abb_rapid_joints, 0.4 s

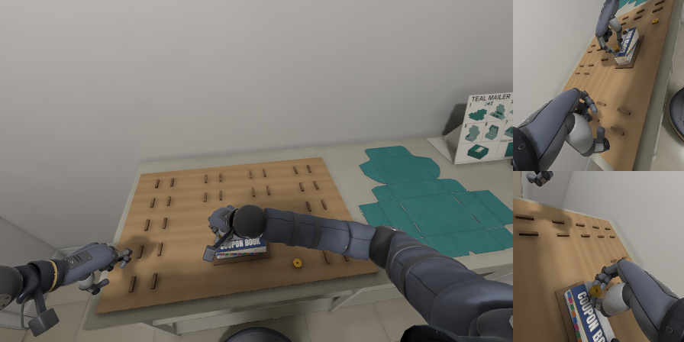R joints 40 21 -72 111 21 -73 41, 425 50 952, 0 0 -100, 78 62 0, 16, tips 13 32 124, 23 64 125, 7 63 125, -10 43 56, -22 42 51. L joints 68 96 -106 130 66 -24 0, 339 319 986, 0 0 -100, -77 64 0, 18, tips 17 -24 106, 17 -70 108, 6 -44 74, -10 -41 66, -21 -39 60. Torso joints 839. Base. Camera 128 -11 1549, 67 -9 -73, -13 -99 0
T_ROB_R: MoveAbsJ [39.6,20.8,-72.3,111.2,21.3,-72.5,40.7], vmax, fine, tool0;
T_ROB_R: g_MoveTo 16.5;
T_ROB_R: Set_thumb [13.3,31.9,123.9];
T_ROB_R: Set_index [23.5,64.1,124.8];
T_ROB_R: Set_middle [6.6,62.6,124.7];
T_ROB_R: Set_ring [-10.4,42.5,56.1];
T_ROB_R: Set_little [-21.9,41.6,50.8];
T_ROB_L: MoveAbsJ [68.1,96.1,-105.5,130.0,65.7,-23.7,0.0], vmax, fine, tool0;
T_ROB_L: g_MoveTo 17.9;
T_ROB_L: Set_thumb [17.1,-24.0,106.2];
T_ROB_L: Set_index [17.0,-70.0,107.6];
T_ROB_L: Set_middle [6.5,-43.9,73.8];
T_ROB_L: Set_ring [-9.6,-40.5,65.6];
T_ROB_L: Set_little [-21.4,-38.7,59.6];
Set_torso [838.6];
Set_base [0.0,0.0,0.0];

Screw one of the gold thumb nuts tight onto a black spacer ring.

T_ROB_R: MoveAbsJ [38.2,19.2,-71.7,111.3,17.1,-76.2,45.7], vmax, fine, tool0;
T_ROB_R: g_MoveTo 1.4;
T_ROB_R: Set_thumb [17.4,52.8,116.9];
T_ROB_R: Set_index [21.7,54.1,122.1];
T_ROB_R: Set_middle [5.7,52.9,121.3];
T_ROB_R: Set_ring [-9.8,42.4,55.9];
T_ROB_R: Set_little [-21.4,41.6,50.7];
T_ROB_L: MoveAbsJ [68.1,96.1,-105.5,129.9,65.9,-23.6,-0.2], vmax, fine, tool0;
T_ROB_L: g_MoveTo 18.1;
T_ROB_L: Set_thumb [16.6,-23.8,106.3];
T_ROB_L: Set_index [17.0,-70.1,107.6];
T_ROB_L: Set_middle [6.5,-43.9,74.0];
T_ROB_L: Set_ring [-9.7,-40.4,65.6];
T_ROB_L: Set_little [-21.3,-38.7,59.6];
